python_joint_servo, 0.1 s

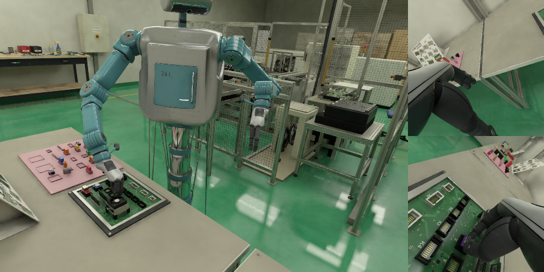R joints 40 25 -67 63 74 -33 -38, 476 -109 30, 2 3 -100, 54 84 4, 1, tips 15 34 124, 17 55 125, 6 45 63. L joints -44 37 33 144 41 -67 14, 255 376 230, 0 0 -100, -100 0 0, 96, tips 15 12 123, 21 -106 124, 4 -106 125. Torso joints 505. Base. Camera 1206 347 622, -91 -16 -38, -20 98 6
right.servo_j([0.695, 0.432, -1.167, 1.092, 1.290, -0.575, -0.656])
right.gripper.move(0.001)
right.move_thumb(0.015, 0.034, 0.124)
right.move_index(0.017, 0.055, 0.125)
right.move_middle(0.006, 0.045, 0.063)
left.servo_j([-0.776, 0.646, 0.575, 2.506, 0.715, -1.171, 0.248])
left.gripper.move(0.096)
left.move_thumb(0.015, 0.012, 0.123)
left.move_index(0.021, -0.106, 0.124)
left.move_middle(0.004, -0.106, 0.125)
torso.move(0.505)
base.move(0.000, 0.000, 0.000)

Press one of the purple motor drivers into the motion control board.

right.servo_j([0.682, 0.390, -1.160, 1.001, 1.345, -0.557, -0.751])
right.gripper.move(0.000)
right.move_thumb(0.017, 0.048, 0.120)
right.move_index(0.019, 0.041, 0.120)
left.servo_j([-0.762, 0.656, 0.566, 2.499, 0.714, -1.179, 0.255])
